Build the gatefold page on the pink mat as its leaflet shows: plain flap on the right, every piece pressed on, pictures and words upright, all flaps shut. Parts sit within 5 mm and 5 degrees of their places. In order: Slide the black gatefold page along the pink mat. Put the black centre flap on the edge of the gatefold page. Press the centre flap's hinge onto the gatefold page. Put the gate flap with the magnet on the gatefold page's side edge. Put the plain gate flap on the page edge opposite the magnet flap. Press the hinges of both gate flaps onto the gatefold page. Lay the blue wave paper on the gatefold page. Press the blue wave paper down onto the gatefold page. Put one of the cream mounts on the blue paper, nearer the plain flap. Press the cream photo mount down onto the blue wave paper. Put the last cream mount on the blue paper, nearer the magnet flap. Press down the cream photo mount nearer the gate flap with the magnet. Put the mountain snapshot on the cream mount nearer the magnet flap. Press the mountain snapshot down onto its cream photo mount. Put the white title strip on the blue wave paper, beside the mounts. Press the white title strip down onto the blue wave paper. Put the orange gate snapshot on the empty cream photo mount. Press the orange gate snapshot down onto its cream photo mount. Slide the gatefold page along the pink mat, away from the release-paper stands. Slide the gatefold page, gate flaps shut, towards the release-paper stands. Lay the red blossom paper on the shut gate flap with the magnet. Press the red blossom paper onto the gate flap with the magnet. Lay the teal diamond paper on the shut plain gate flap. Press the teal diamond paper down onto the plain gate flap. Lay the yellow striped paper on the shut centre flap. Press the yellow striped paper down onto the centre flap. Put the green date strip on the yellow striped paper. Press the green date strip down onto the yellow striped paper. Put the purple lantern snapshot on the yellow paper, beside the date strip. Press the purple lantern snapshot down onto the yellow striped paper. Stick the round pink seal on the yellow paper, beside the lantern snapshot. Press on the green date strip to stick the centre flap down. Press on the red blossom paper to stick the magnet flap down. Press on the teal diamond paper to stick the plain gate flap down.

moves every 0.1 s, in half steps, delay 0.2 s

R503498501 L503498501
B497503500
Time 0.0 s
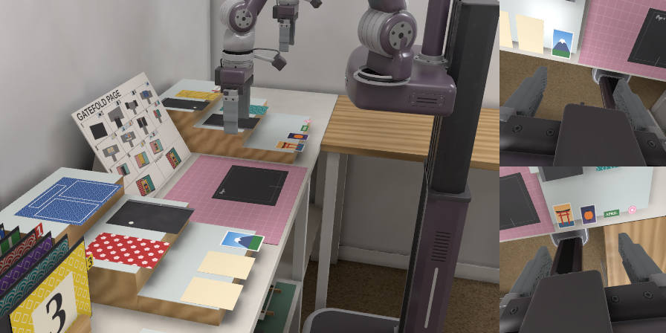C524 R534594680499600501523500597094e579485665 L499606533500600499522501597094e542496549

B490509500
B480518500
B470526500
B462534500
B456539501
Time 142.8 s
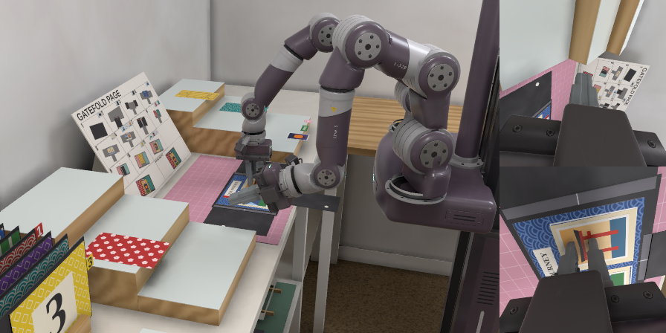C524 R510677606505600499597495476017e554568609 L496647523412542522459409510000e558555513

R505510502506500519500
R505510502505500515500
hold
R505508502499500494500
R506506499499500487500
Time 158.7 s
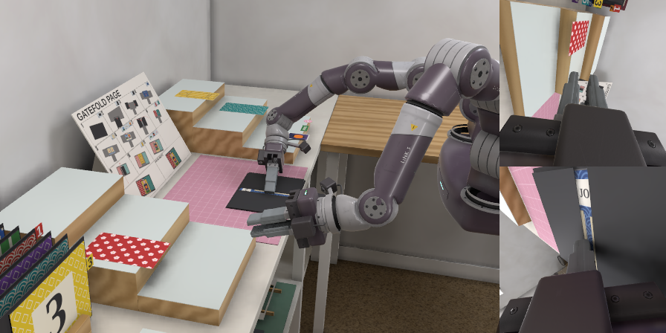C524 R519676593487564424511577563000e583604623 L507632469408531523470405507014e594558480

R480502515
R492500508
R497486503
R499472503500502500500
R503468507498508501500
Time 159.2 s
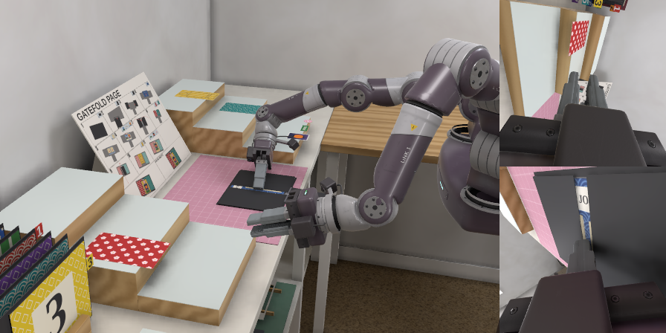C524 R513676597487564424511577563000e582613624 L507632469408531523470405507014e594558480

R514470516496516502500
R526464530495530504500
R533452545493544505500
R540442557491554504500
R545440563489558505500
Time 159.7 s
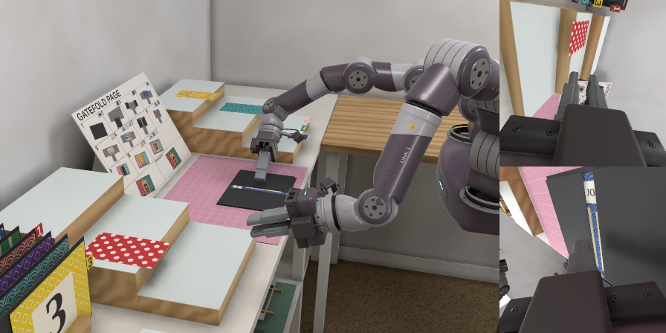C524 R515667601473561426519579558000e587590627 L507632469408531523470405507014e594558480

R547444571491558504500
R548448579492554506500
R548454595492550508500
R551460606495546509500
R554464618496544511500
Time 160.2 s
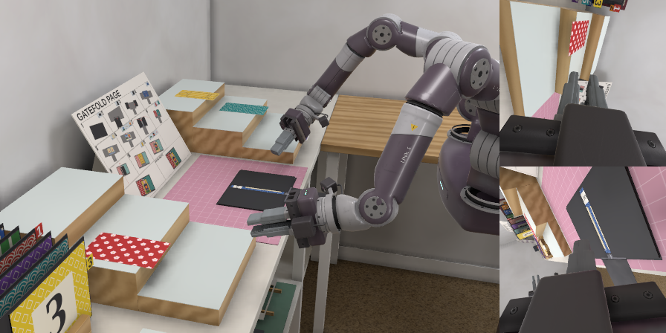C524 R527653619436553444539585536000e604567633 L507632469408531523470405507014e594558480

R555464624496542511500
R556466626496542511500
R555466624499542512500
R556466626499544512500
R556466628497544512500
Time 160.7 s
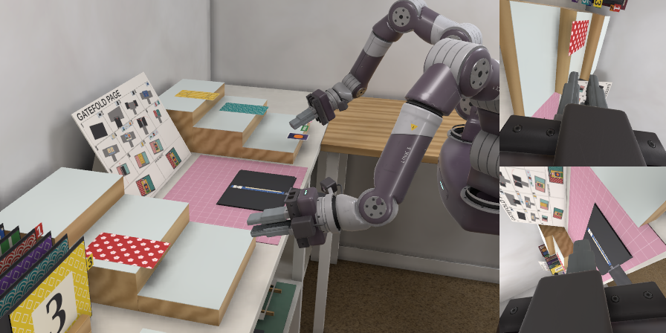C524 R541644650415544473541590516000e620560642 L507632469408531523470405507014e594558480

R558466627497542512500
R559466629499542512500
R555468620499540512500
R549472607498536510500
R538478582499528507500
